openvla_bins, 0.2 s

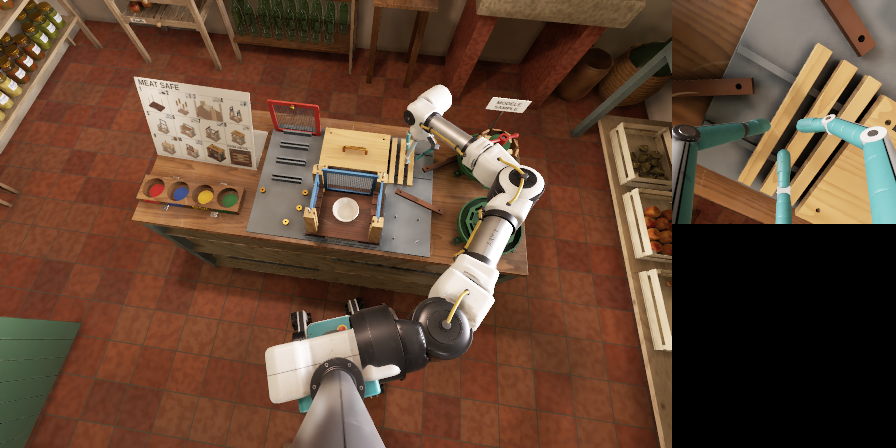R 294 -260 1181, 0 36 93, -99 -14 5, 33, tips 0 -24 199, 20 11 199, -20 11 199. Base. Camera 1077, 0 -36 -93

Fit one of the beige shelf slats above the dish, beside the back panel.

128 132 138 128 128 128 49 128 128 128 128 128 128 128 128 128 128 128 128
